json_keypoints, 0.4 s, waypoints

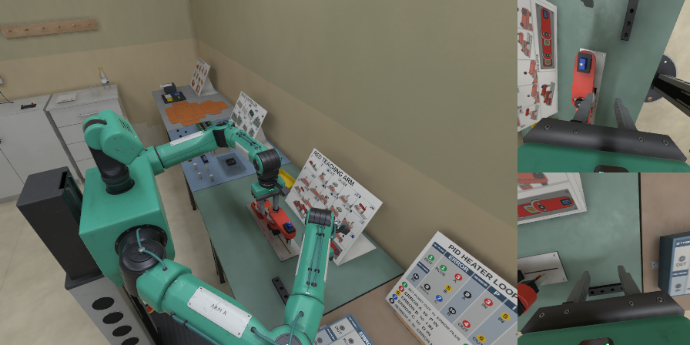R 566 -316 912, 0 0 -100, 0 -100 0, 53. L 499 -105 1025, 1 2 -100, -100 1 -1, 41. Base. Camera 183 -775 1713, 32 75 -58, 91 -42 -4
{"right": {"points": [565.6, -315.1, 1032.2, 566.2, -279.2, 912.0, 566.0, -352.0, 912.3]}, "left": {"points": [497.2, -107.2, 1144.6, 468.1, -104.8, 1024.2, 529.3, -105.1, 1025.0]}, "base": [0.0, 0.0, 0.000]}

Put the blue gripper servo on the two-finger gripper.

{"right": {"points": [565.8, -315.3, 1032.0, 566.4, -279.3, 911.8, 566.2, -352.1, 912.1]}, "left": {"points": [453.6, -66.3, 1156.8, 423.5, -63.3, 1036.7, 484.7, -63.6, 1036.9]}}
